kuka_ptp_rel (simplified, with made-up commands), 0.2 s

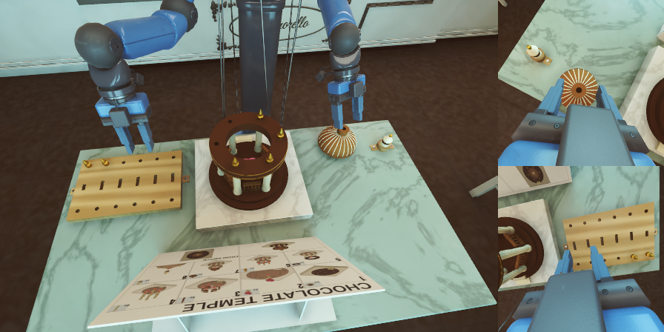R joints 13 3 109 7 -95 -21, 505 -283 167, 31 6 -95, 17 -99 -1, 36. L joints 1 -33 122 -17 -61 33, 334 276 101, 46 26 -85, 49 -87 0, 63. Torso joints 832. Base. Camera 846 -6 635, -53 -2 -85, -4 100 1

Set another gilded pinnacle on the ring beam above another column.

R: PTP_REL {A1 6.90, A2 -0.42, A3 -2.38, A4 2.08, A5 2.18, A6 -6.89}
